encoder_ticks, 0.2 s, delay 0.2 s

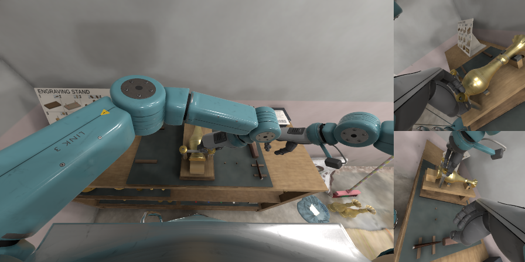R joints 110 84 -128 126 85 -35 -11, 364 -292 202, 0 0 -100, 65 76 0, 16, tips 16 31 124, 24 62 125, 7 62 125. L joints 89 -20 -105 74 85 -114 -170, 365 -55 208, 17 0 -98, 4 -100 0, 25, tips 17 -25 124, 24 -62 124, 8 -68 126. Torso joints 412. Base. Head 0 52. Camera 112 0 641, 61 0 -79, 0 -100 0
3296,3008,595,3481,3016,1646,1928,16,16,31,124,24,62,125,7,62,125,3060,1821,859,2892,3020,751,111,25,17,-25,124,24,-62,124,8,-68,126,412,0,0,2048,2047,2641

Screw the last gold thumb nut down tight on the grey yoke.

3296,3008,595,3481,3016,1645,1928,16,15,30,124,24,62,125,7,62,125,3059,1821,859,2894,3021,752,113,40,14,-20,124,24,-74,125,7,-74,126,412,0,0,2048,2047,2640
